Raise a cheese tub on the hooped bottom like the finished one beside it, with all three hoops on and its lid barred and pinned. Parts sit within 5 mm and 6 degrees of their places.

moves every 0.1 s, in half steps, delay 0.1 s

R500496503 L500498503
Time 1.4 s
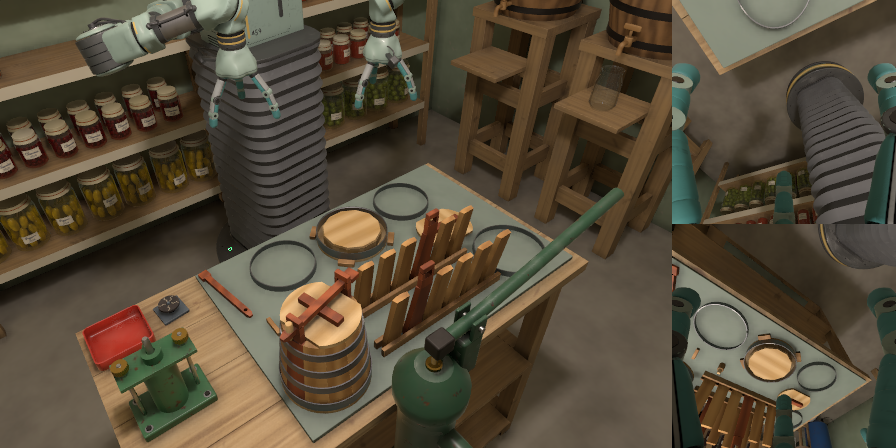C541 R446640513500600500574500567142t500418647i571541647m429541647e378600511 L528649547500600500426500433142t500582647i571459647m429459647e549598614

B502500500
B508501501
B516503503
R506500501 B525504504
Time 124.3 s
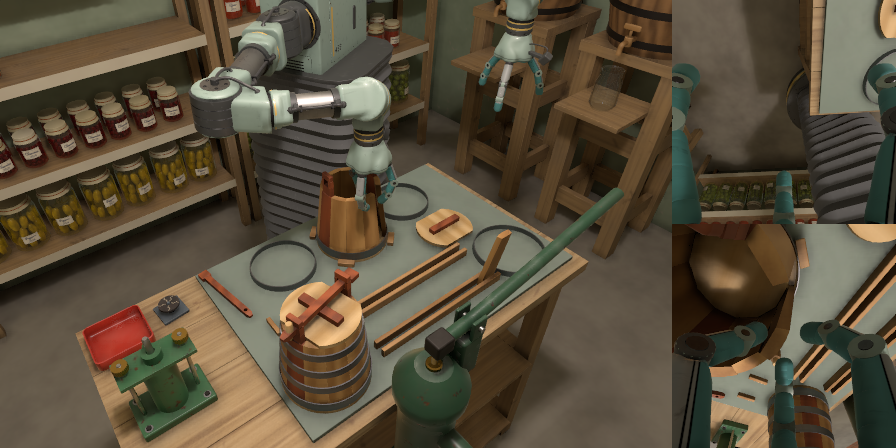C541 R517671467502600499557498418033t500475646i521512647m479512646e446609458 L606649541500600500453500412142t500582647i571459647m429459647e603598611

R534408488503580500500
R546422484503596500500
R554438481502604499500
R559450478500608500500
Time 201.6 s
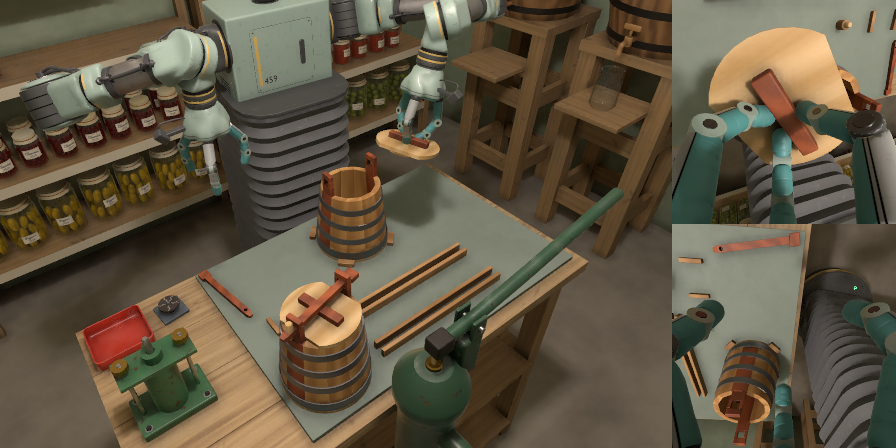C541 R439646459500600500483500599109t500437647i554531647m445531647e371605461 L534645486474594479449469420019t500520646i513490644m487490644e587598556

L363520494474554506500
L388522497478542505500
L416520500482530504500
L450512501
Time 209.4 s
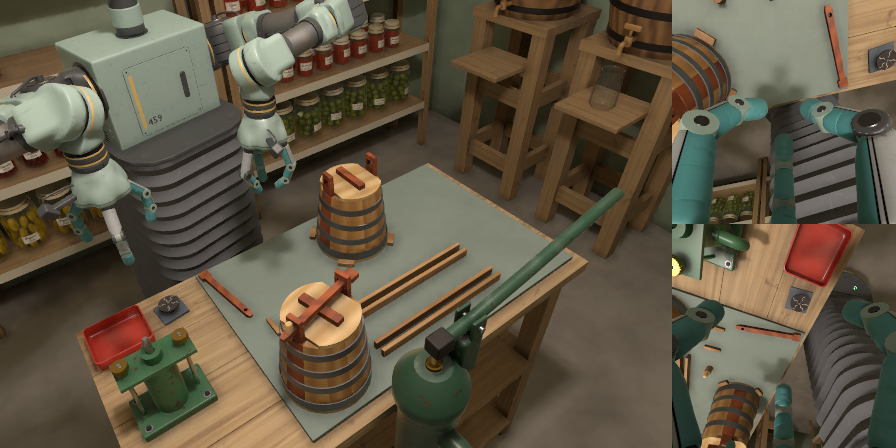C541 R406646411500600500454500589109t500437647i554531647m445531647e341606393 L464650455495600495441493419033t500524647i521488647m479488646e504587518

L497502502500490500500
L490508500501476502500t500499500
L479520496504450502500t500496499i495503499m504503499
L472530494504428502500t500499500i499501500m501501500
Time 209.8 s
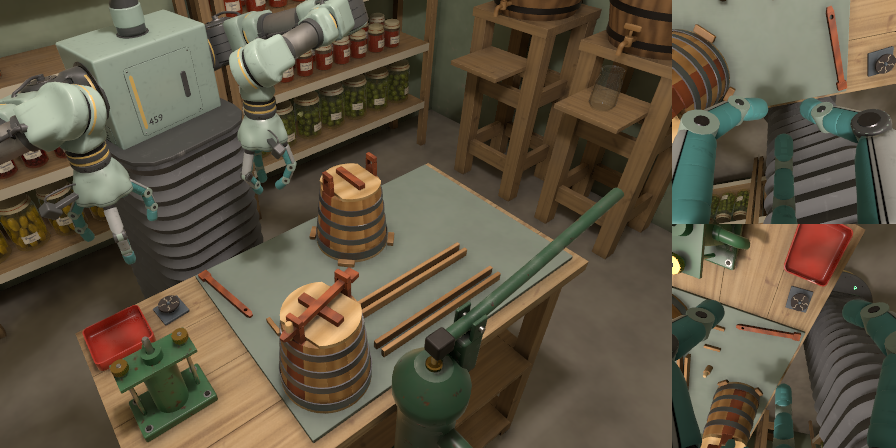C541 R406646412500600500454500589109t500437647i554531647m445531647e341606393 L464651455495600495446493416033t500524647i521488647m479488646e504588518

L465538492507410502500t500497499i496502499m504502499
R500498503 L463542491506400501500t500501501i501499501m499499501
L460546491507394502500t500501500
L460546491506392501500
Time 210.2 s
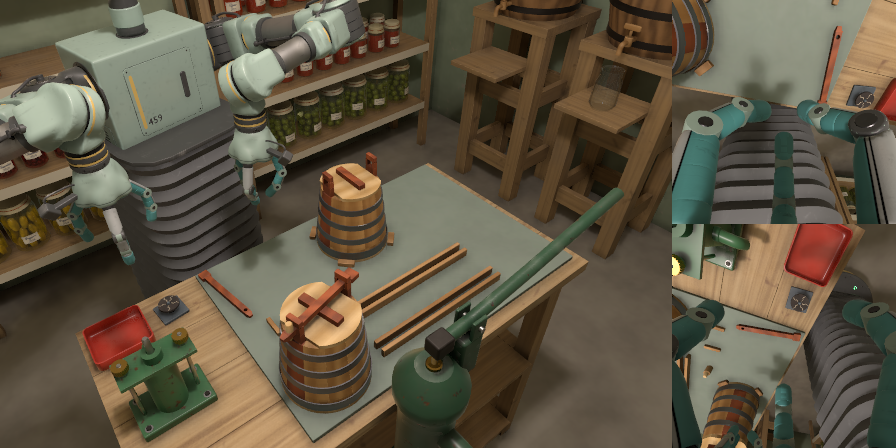C541 R406646412500600500454500589109t500437647i554531647m445531647e341606393 L459657453496600496488496401028t500522646i519489646m481489646e502592513

L460546491504390502500i501500500
L460546491504390502500
L460546491504390502500
L460546491506390501500
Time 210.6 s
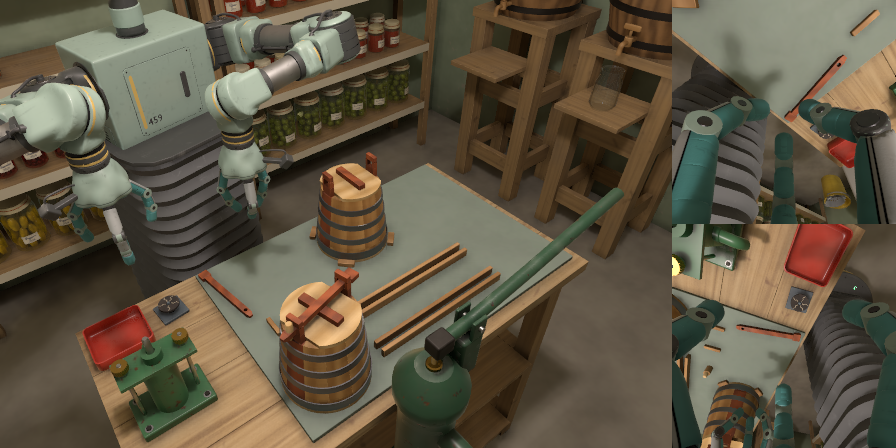C541 R406646411500600500454500589109t500437647i554531647m445531647e341606393 L452665451498600497550499413030t500523646i520489647m480488647e499600506

L460546491504390499500
L460546491504390499500
L460546491502392499500
L461544490502394499500
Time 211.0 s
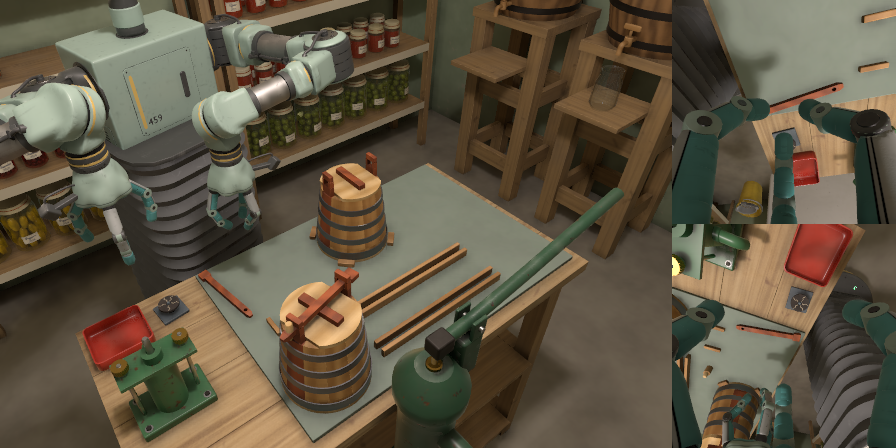C541 R406646411500600500454500589109t500437647i554531647m445531647e341606393 L447672450499600499585500448030t500523646i520489647m480488647e497605501

L461544490502396499500
L461544490502400499500
L463544491503404498500
L463544491503408498500
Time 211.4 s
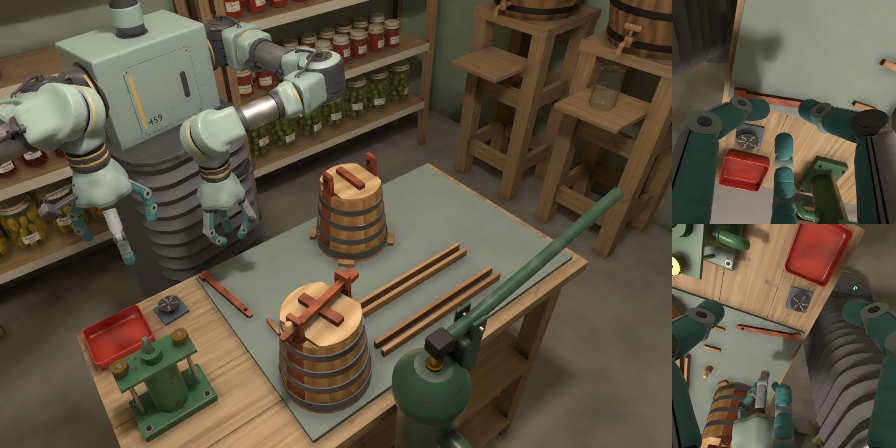C541 R406646412500600500454500589109t500437647i554531647m445531647e341606393 L441679448500600500600500499030t500523646i520489647m480488647e493614496

L463544491502412496500
L461544490500418497500
L459548490499424496500
L456554489500432497500
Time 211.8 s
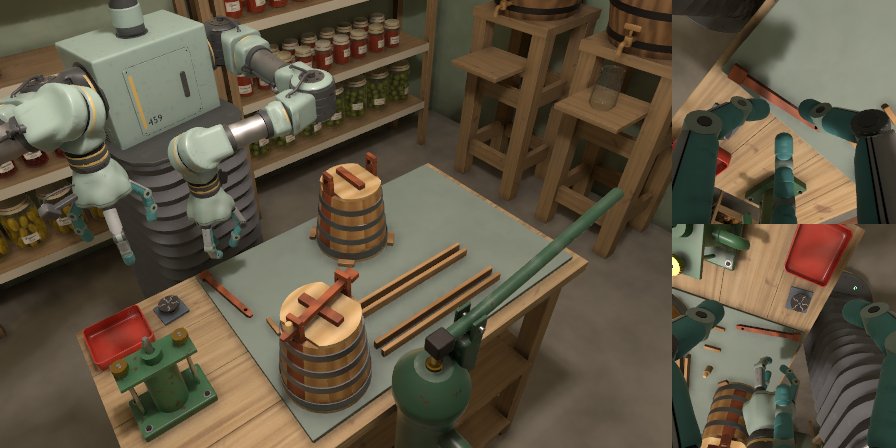C541 R406646411500600500454500589109t500437647i554531647m445531647e341606393 L435687446502600502588498547030t500523646i520489647m480488647e487624491

L453570489502444496500
L456584489502456496500e450578479
L464582493502470496500
L476568496
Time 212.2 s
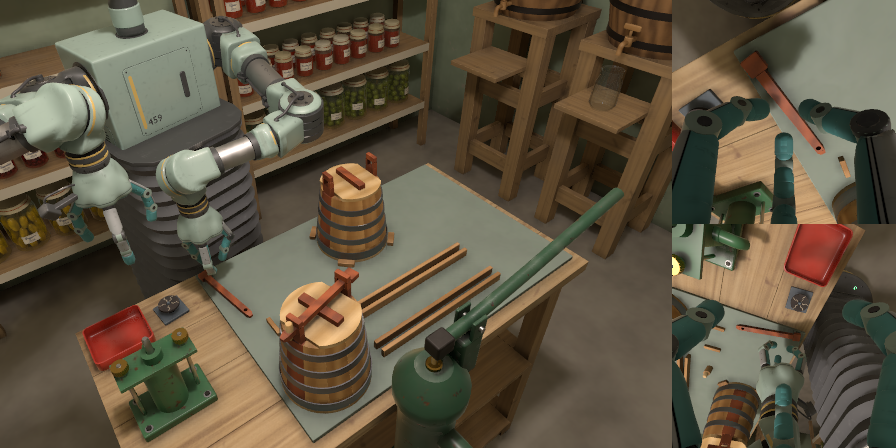C541 R406646411500600500454500589109t500437647i554531647m445531647e341605393 L428698444503600504573495569030t500523646i520489647m480488647e479634487

L487542500
L494522502
hold
hold
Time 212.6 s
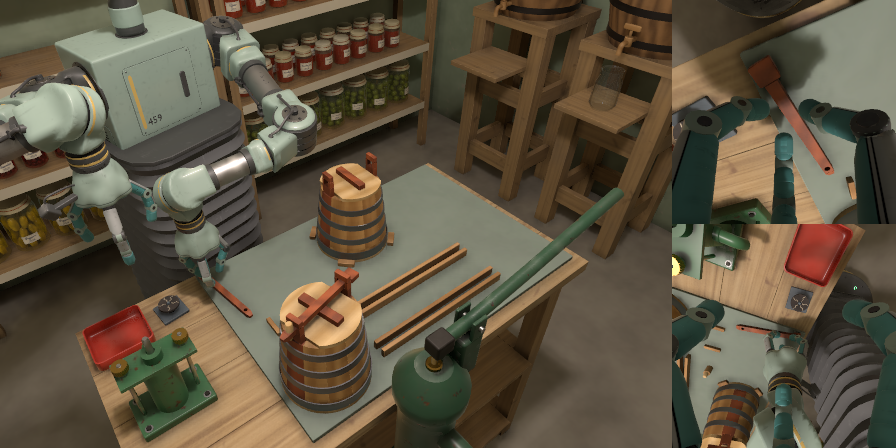C541 R406646412500600500454500589109t500437647i554531647m445531647e341605393 L426704443504600504570494571030t500523646i520489647m480488647e477639487

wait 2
L498500501
L498506501
L498516501498498501500
L498526501
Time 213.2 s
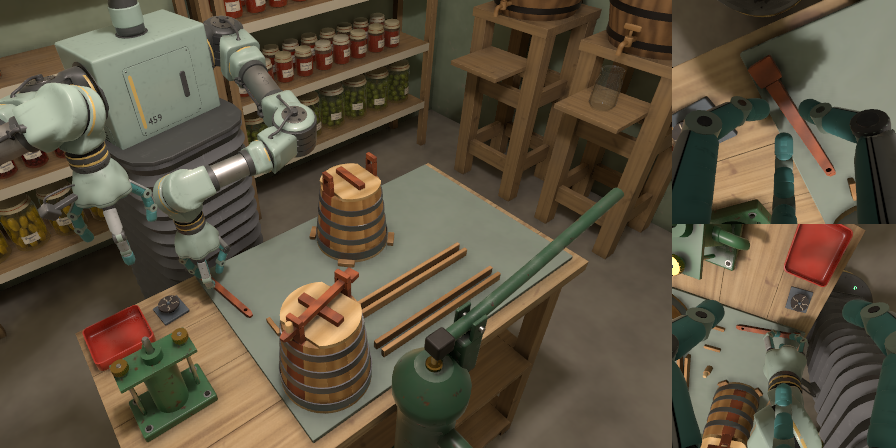C541 R406646412500600500454500589109t500437647i554531647m445531647e341605393 L426705443504600504570495571030t500523646i520489647m480488647e477639487

L498532501
L498534501t500496500i496502500m504502500
L498530501m505503500
L498524501t500496500i495503500
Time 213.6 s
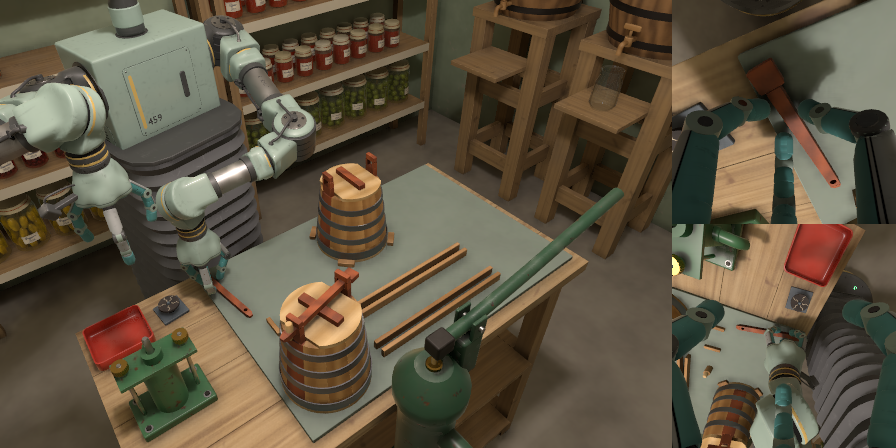C541 R406646412500600500454500589109t500437647i554531647m445531647e341605393 L426710443503600504569495572027t500521646i519489647m481489647e476642487

Li498501499m502501499
Lt500497499i495502498m505502498
Lt500494497i492504496m509504496
L501506504t500493497i492504497
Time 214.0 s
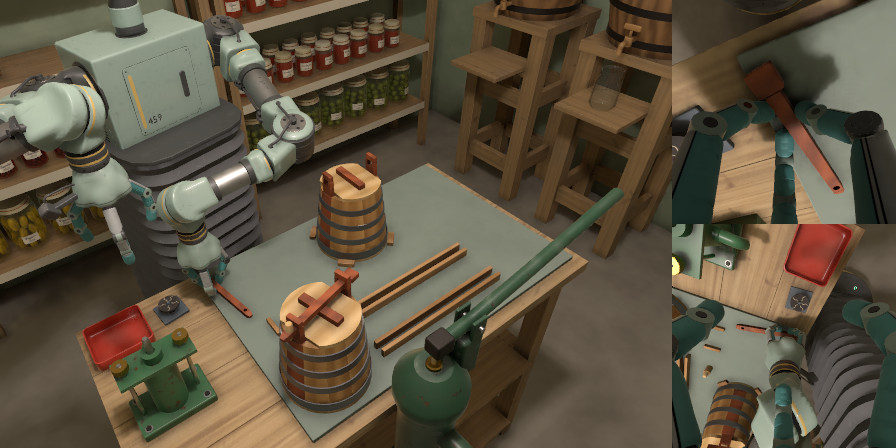C541 R406646412500600500454500589109t500437647i554531647m445531647e341605393 L426711443503600503570496572020t500519646i515491645m485492645e476644488

Li495504498m505504498
Li498504499m502504499
Li499505499m501505499
hold
L501502504
L501494504
L501482504i500505499m500505499
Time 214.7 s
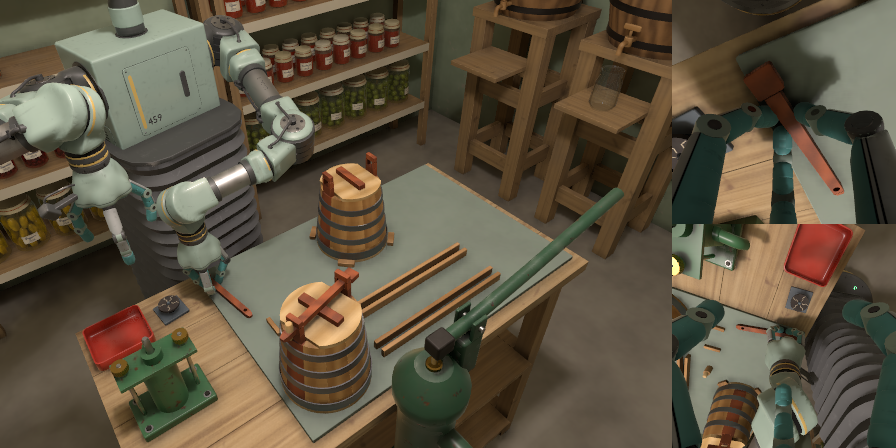C541 R406646412500600500454500589109t500437647i554531647m445531647e341606393 L426712443503600503570495572014t500518646i511492644m489492644e476644487

L502454506500504500500
L505424506500508500500i496503498m504503498
L510392510498518501500
L516372513498524501500
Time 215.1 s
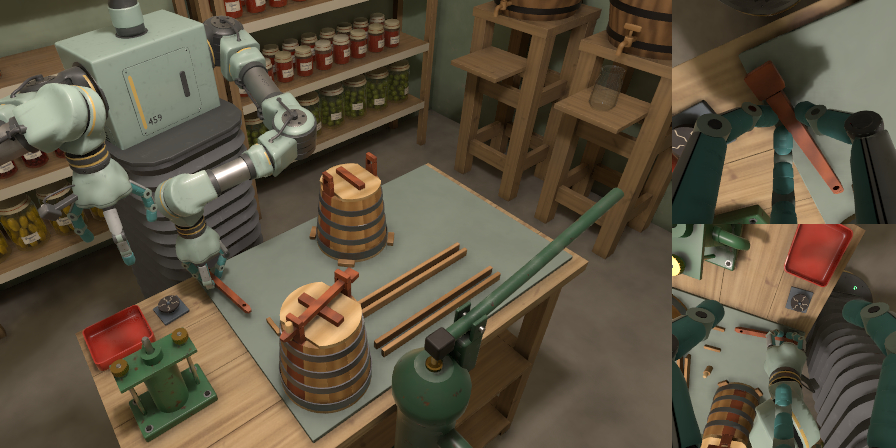C541 R406646411500600500454500589109t500437647i554531647m445531647e341605393 L426705443503600503571495570014t500519646i511493644m490493644e477641487

L518358516498532501500
L521350517500536500500
L522348518500538500500
L526346520500538500500
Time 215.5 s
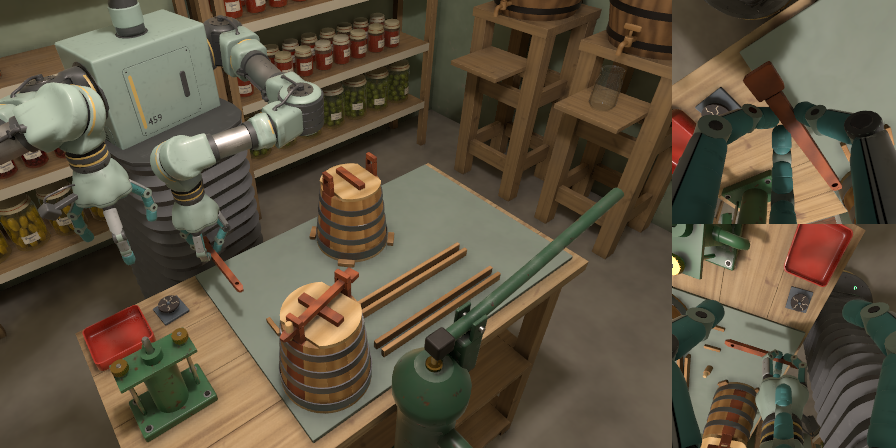C541 R406646412500600500454500589109t500437647i554531647m445531647e341605393 L429685445503600502581496558012t500518646i510492644m491492644e482627487

L531350524500540500500
L542356530500542500500
L561372541500544500500
L579392552500544500500
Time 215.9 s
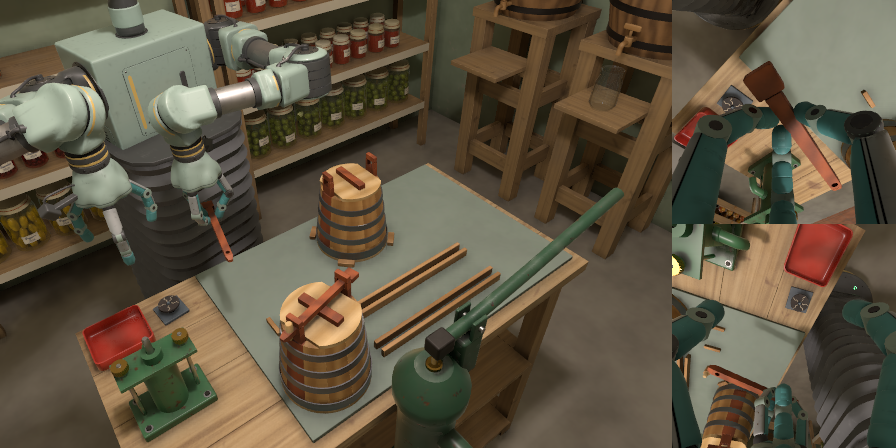C541 R406646411500600500454500589109t500437647i554531647m445531647e341605393 L435660449504600501593496537012t500518646i510492644m491492644e488605492

L599422564500544500500
L614448573500544500500
L625472580500542500500
L629486582500540500500
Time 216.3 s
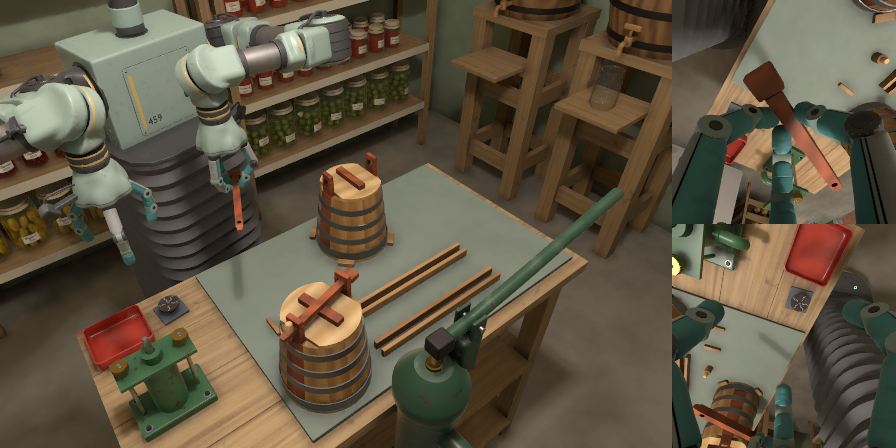C541 R406646412500600500454500589109t500437647i554531647m445531647e341605393 L449651457503600500598497518012t500518646i510492644m491492644e496597503

L631494582500538500500
L631496582500538500500
L631498582500538500500
L631498585500540500500
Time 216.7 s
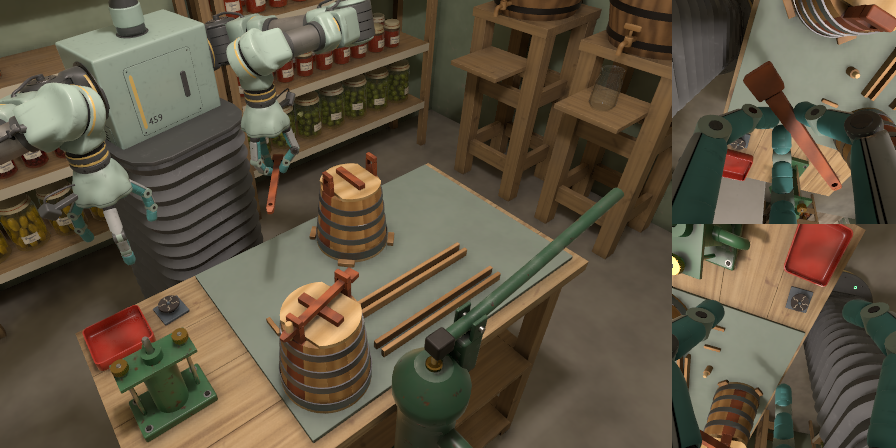C541 R406646412500600500454500589109t500437647i554531647m445531647e341606393 L469650468503600499600497497012t500518646i510492644m491492644e509595522

L631500585500540500500
L633498584499540498500
L633498584500538497500
L633498584500538497500
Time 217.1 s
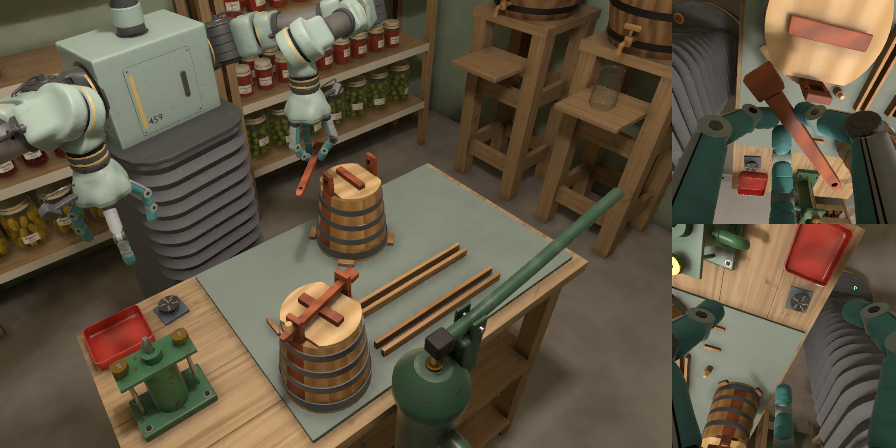C541 R406646412500600500454500589109t500437647i554531647m445531647e341606393 L489650480502600498597497477012t500518646i510492644m491492644e516594543

L631498582500538497500
L631500582499538498500
L631498582499540498500
L631498582499540498500
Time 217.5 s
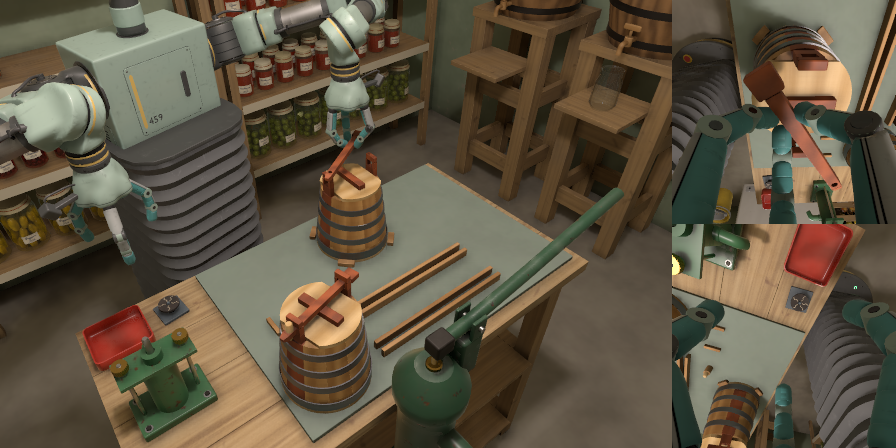C541 R406646412500600500454500589109t500437647i554531647m445531647e341606393 L511650494503600497590496456012t500518646i510492644m491492644e518595566

L631498582500540497500
L631500582500538497500
L631506582500540497500
L629512582500540497500
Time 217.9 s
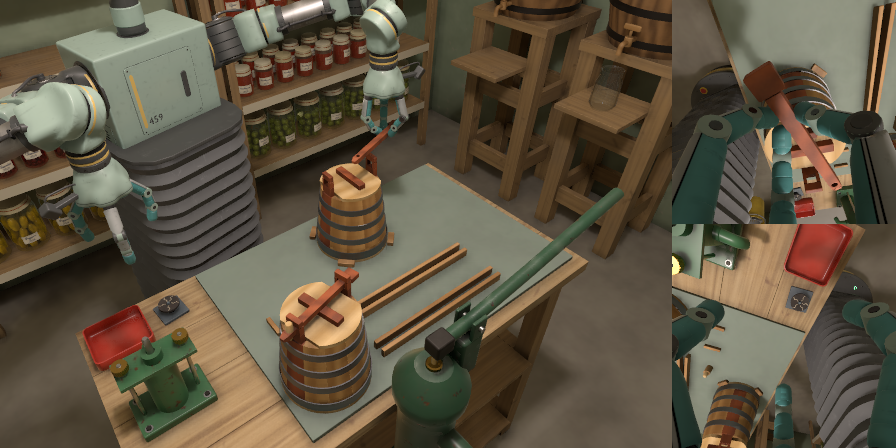C541 R406646412500600500454500589109t500437647i554531647m445531647e341606393 L529651504502600497581496441012t500518646i510492644m491492644e517596575

L622528577500540497500
L609544570500538497500
L580558549500534497500
L546564530500528497500
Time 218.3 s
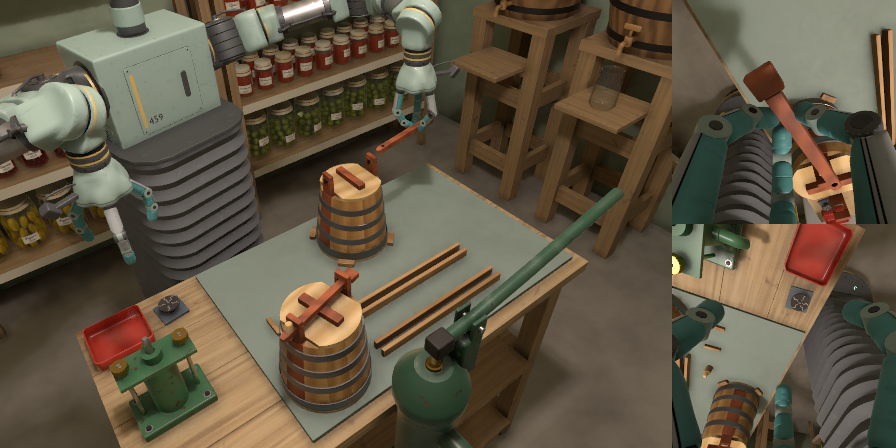C541 R406646412500600500454500589109t500437647i554531647m445531647e341606393 L548655515502600496567495426012t500518646i510492644m491492644e517598582

L515554509
L495540497499510498500
L488520492
hold
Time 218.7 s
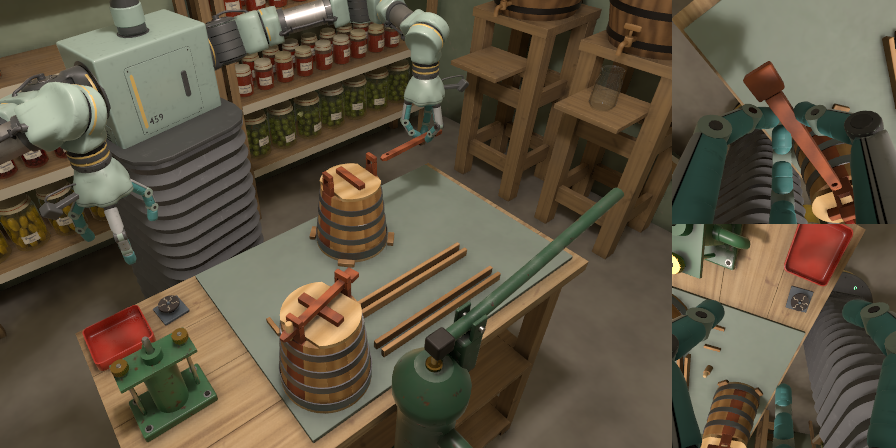C541 R406646412500600500454500589109t500437647i554531647m445531647e341606393 L551664517503600495559495419012t500518646i510492644m491492644e517603583

hold
hold
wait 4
L496496498
hold
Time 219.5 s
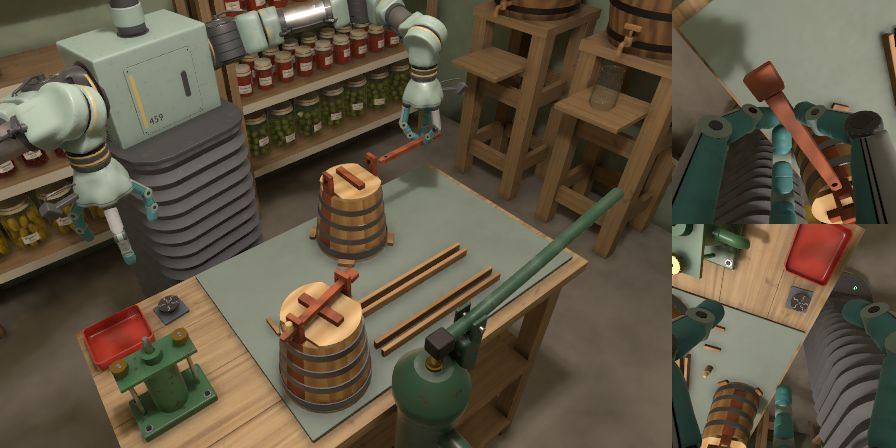C541 R406646412500600500454500589109t500437647i554531647m445531647e341606393 L551664516503600495559494419012t500518646i510492644m491492644e517603583

hold
hold
hold
L496496501497500500500
L494496499496500501500
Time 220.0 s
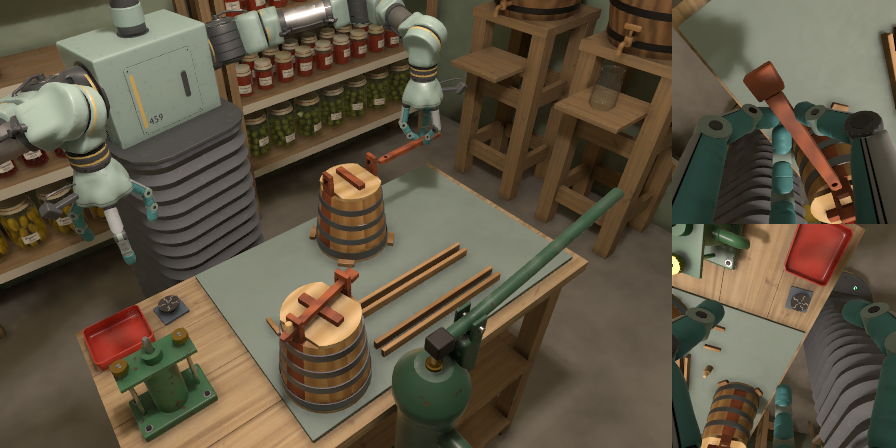C541 R406646412500600500454500589109t500437647i554531647m445531647e341606393 L550664516503600495559494419012t500518646i510492644m491492644e517603582

L490496497494500502500
L488496494492500503500
L485496491
L484496490
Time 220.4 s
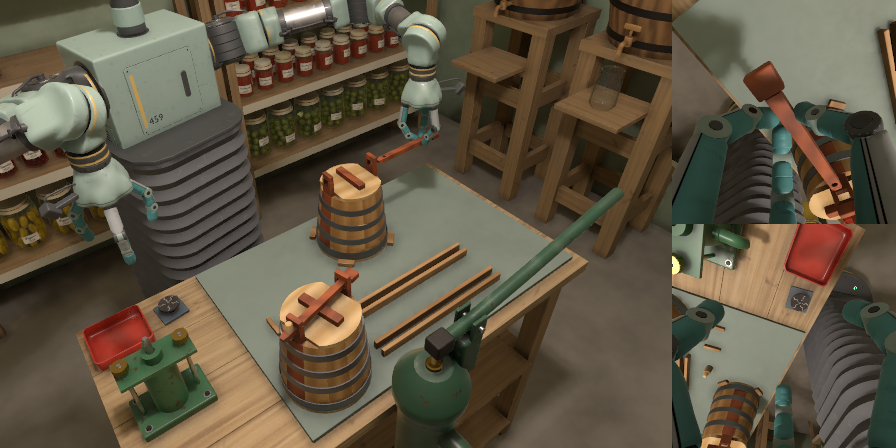C541 R406646412500600500454500589109t500437647i554531647m445531647e341606393 L549664515502600492559493420012t500518646i510492644m491492644e517604583

L479496486497500500500
L474496483
L468496479
L464496477
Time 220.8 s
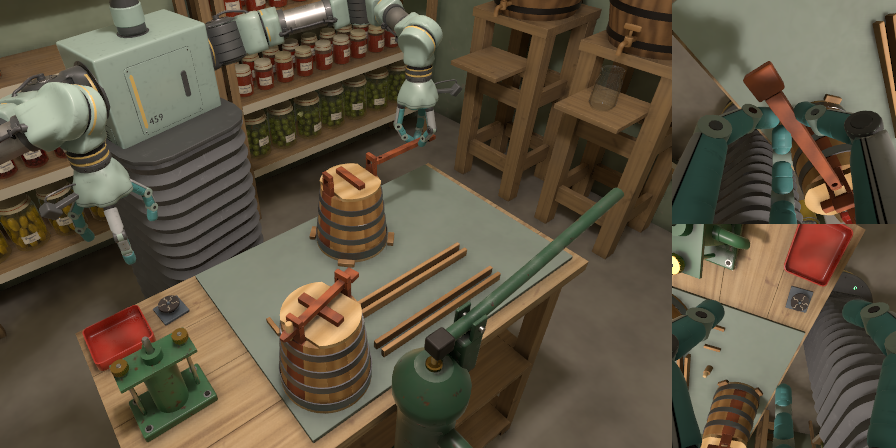C541 R406646412500600500454500589109t500437647i554531647m445531647e341606393 L547664513501600491559492420012t500518646i510492644m491492644e517604583

L459496474
L454498470
L449498464
L445498462
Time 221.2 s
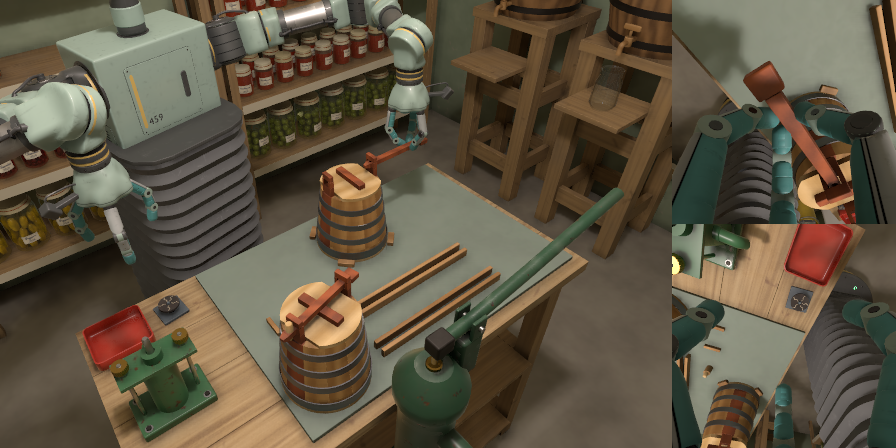C541 R406646412500600500454500589109t500437647i554531647m445531647e341606393 L541664509502600491559492420012t500518646i510492644m491492644e518604582

L442496459
L441498460
L443496461
L446498464498500501500
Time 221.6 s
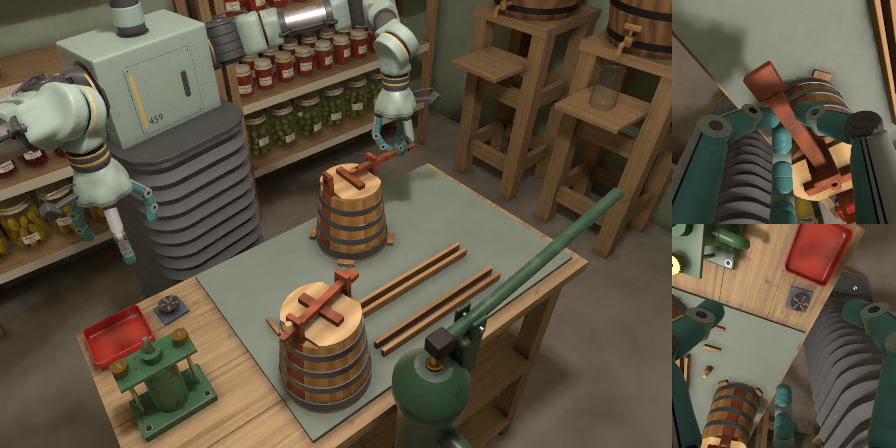C541 R406646412500600500454500589109t500437647i554531647m445531647e341606393 L532664503502600491559492420012t500518646i510492644m491492644e518604578

L455496469
L464498477
L476498486t500496498i500502499m499502499
Lt500500499i505499501m495499501
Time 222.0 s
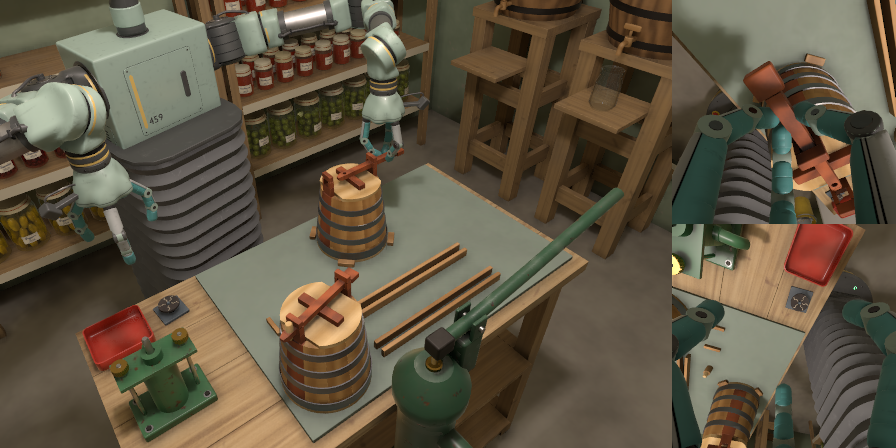C541 R406646412500600500454500589109t500437647i554531647m445531647e341606393 L526664498501600490559491420012t500518646i510492644m491492644e519603574

Lt500502500i508497502m491498502
Lt500502501i509497503m491498503
Lt500502501i507498502m492498502
Li503499501m496499501
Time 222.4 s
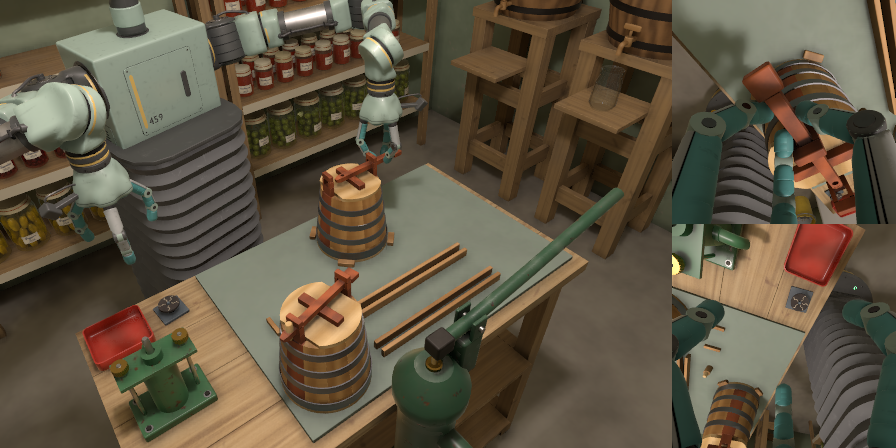C541 R406646412500600500454500589109t500437647i554531647m445531647e341606393 L525664497501600490559491420025t500521647i518489646m483490646e519604573

Lm497499501
L498496501
L500490503
L502484503502502499500
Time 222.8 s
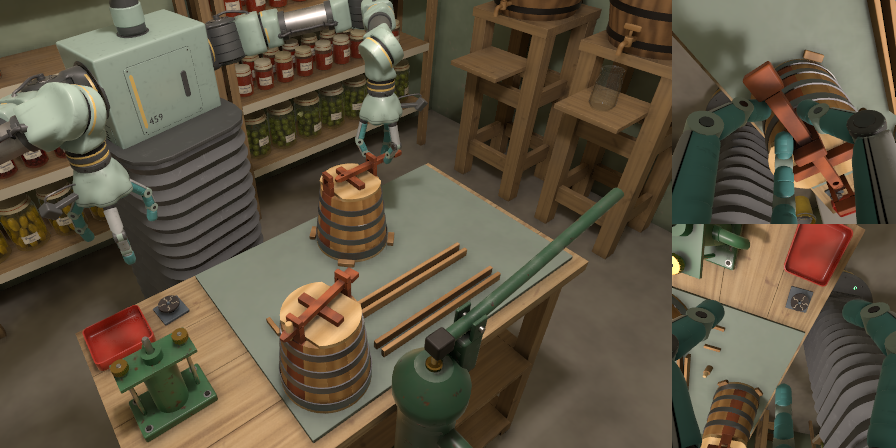C541 R406646412500600500454500589109t500437647i554531647m445531647e341606393 L525664497501600490559491420027t500521647i519489647m481489647e519604573

L505476506502508499500
L508472507504518499500t500504500i503498500m496499500
L515474509506530498500t500509500i507496500m494496500
L519480511509540498500t500508500i507496500m494496499
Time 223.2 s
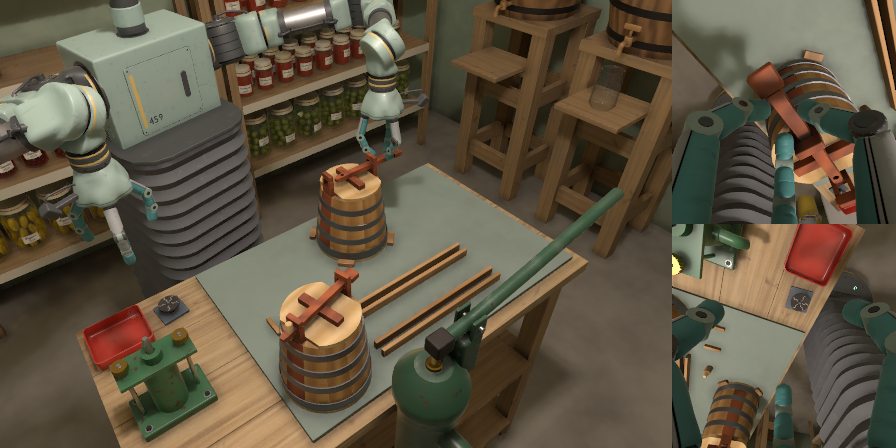C541 R406646412500600500454500589109t500437647i554531647m445531647e341606393 L526661498501600491555492417031t500523647i520488647m479488647e519602573

L522488511509548498500
L523492513509550498500
L521496514509552498500
L521496514509548498500
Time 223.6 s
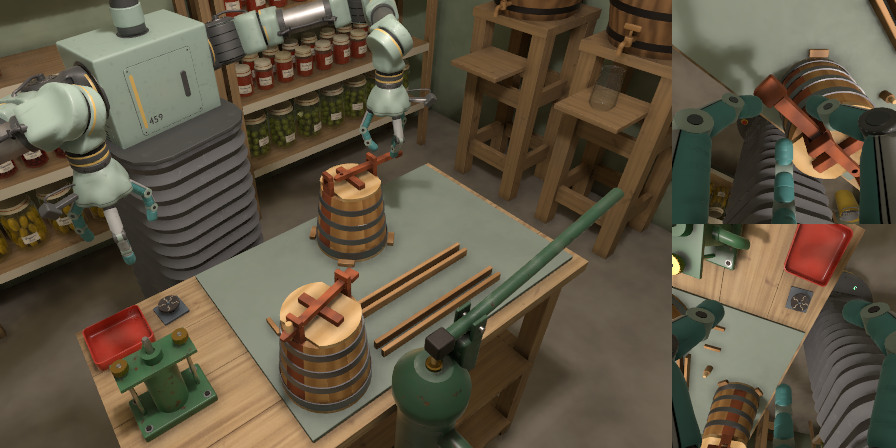C541 R406646412500600500454500589109t500437647i554531647m445531647e341606393 L529659499500600496534496406044t500530647i526485647m474485646e518599572

L516496510507540499500
L512496508506530501500
L507496505
L504496505503510500500
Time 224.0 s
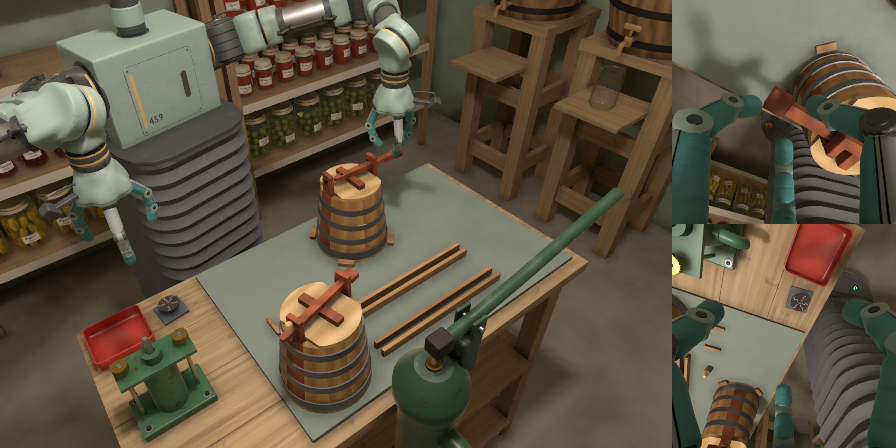C541 R406646412500600500454500589109t500437647i554531647m445531647e341606393 L532659501500600499513499401044t500530647i526485647m474485646e518598571

hold
hold
L498498501
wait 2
L498502501
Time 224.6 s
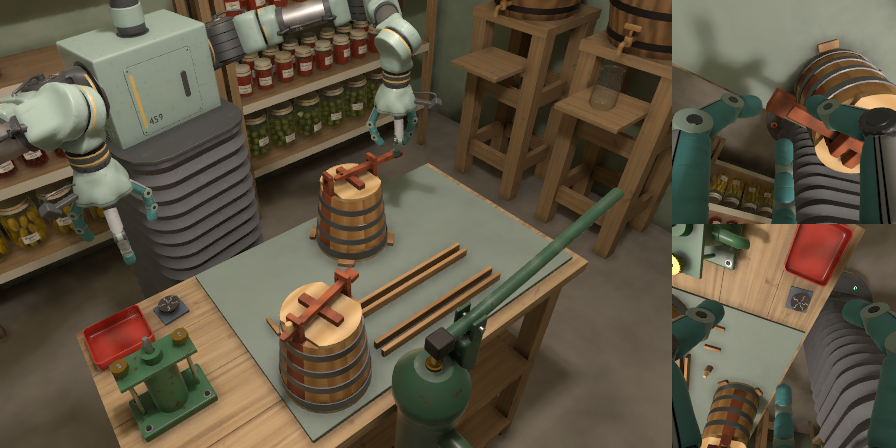C541 R406646412500600500454500589109t500437647i554531647m445531647e341606393 L532659501500600500510500401044t500530647i526485647m474485646e518597570

L500508500
L500518500
L500524497
L496526495
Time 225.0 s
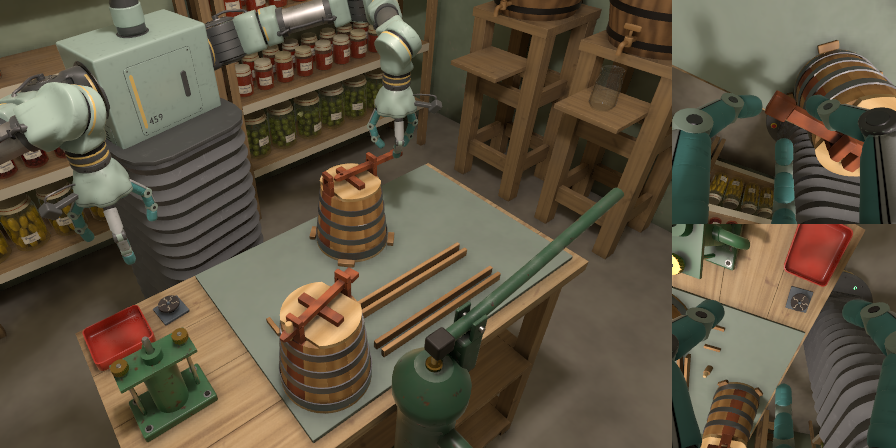C541 R406646412500600500454500589109t500437647i554531647m445531647e341606393 L532661501500600500510500401044t500530647i526485647m474485646e518598570

L489522493
L483512491
L477506487
L474500487
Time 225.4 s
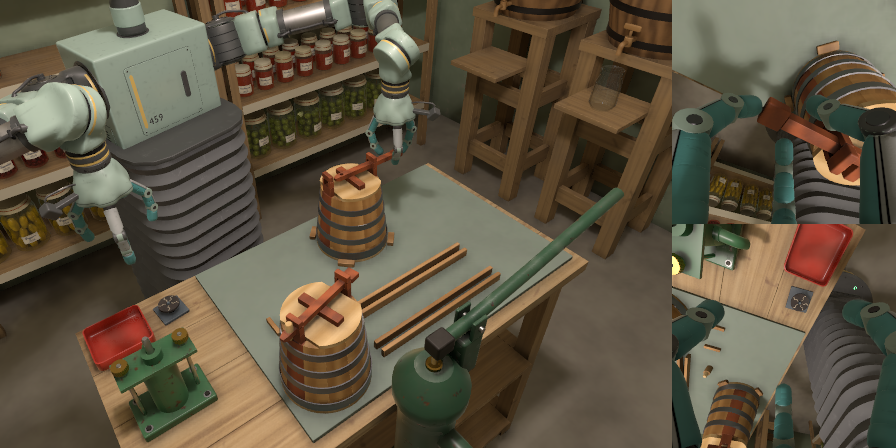C541 R406646412500600500454500589109t500437647i554531647m445531647e341606393 L531664499500600500510500401044t500530647i526485647m474485646e519600569

L472498487
L470498485
L469498484
L469498481
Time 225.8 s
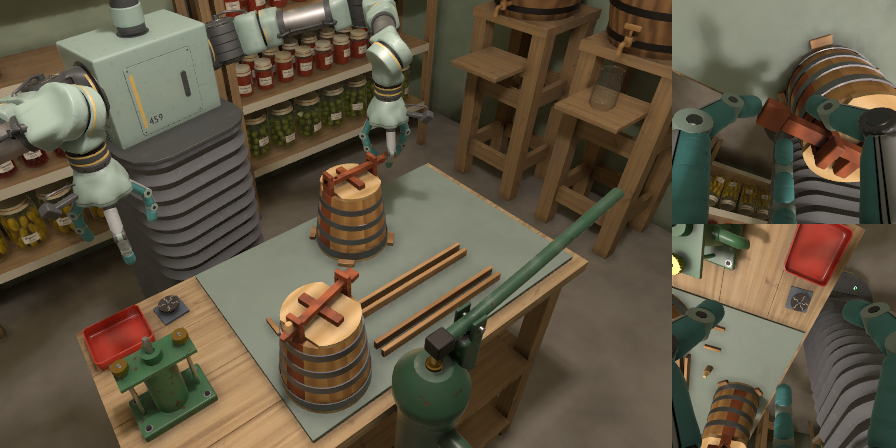C541 R406646412500600500454500589109t500437647i554531647m445531647e341606393 L527664497500600500510500401044t500530647i526485647m474485646e519600567

L468496479
L469496481
L474496483
L480498488
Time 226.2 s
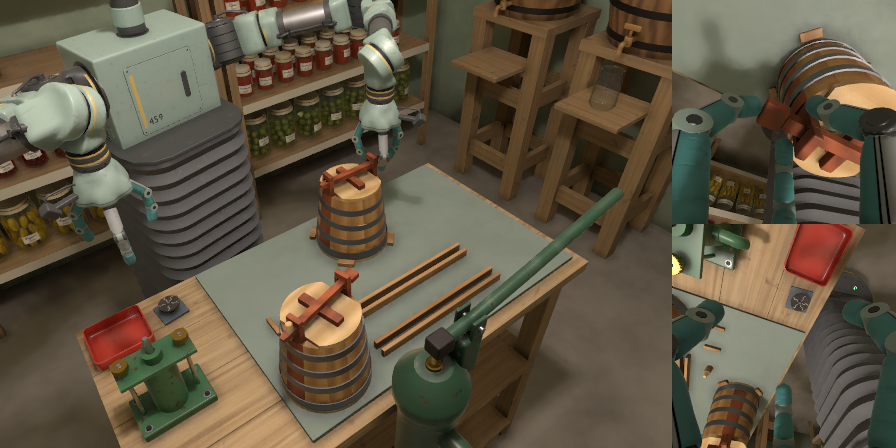C541 R406646412500600500454500589109t500437647i554531647m445531647e341606393 L523664494500600500510500401044t500530647i526485647m474485646e519600565

L487498493
L490498497497500500500
hold
hold
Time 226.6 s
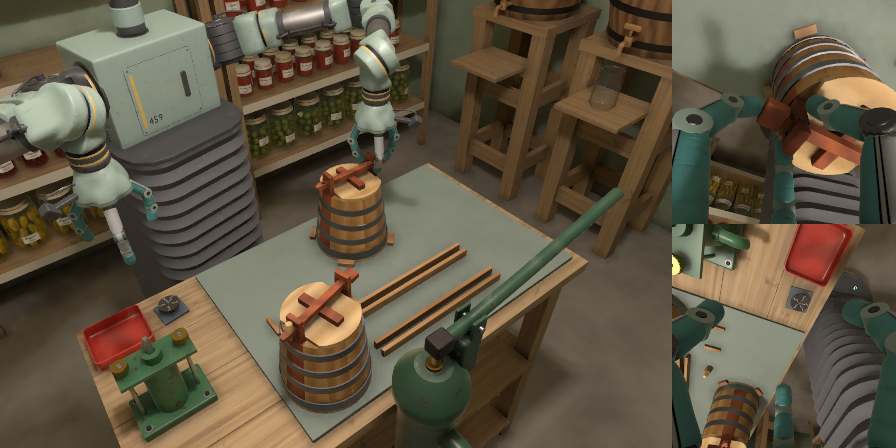C541 R406646412500600500454500589109t500437647i554531647m445531647e341606393 L521664492500600500510500401044t500530647i526485647m474485646e519600563

L498498501500500500500
hold
hold
R512504506500498500500 L501490504
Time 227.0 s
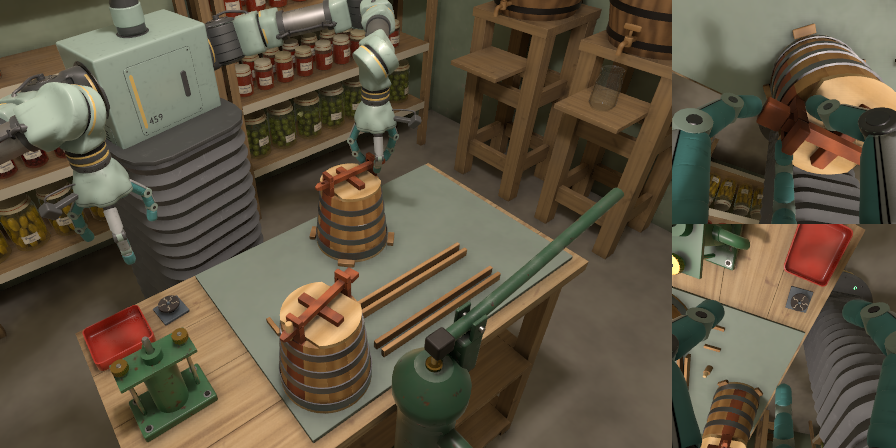C541 R406646412500600500454500589109t500437647i554531647m445531647e341606393 L521664492500600500510500401044t500530647i526485647m474485646e519600563

R530512512500494500500t500503500i498499500m503499500 L505480509
R562528520500486500500t500507500i496498500m504498500 L510458515
R592540529500480500500t500505500i498499500m502499500 L513438523
R615552536500476500500t500501500m501500500 L504426540
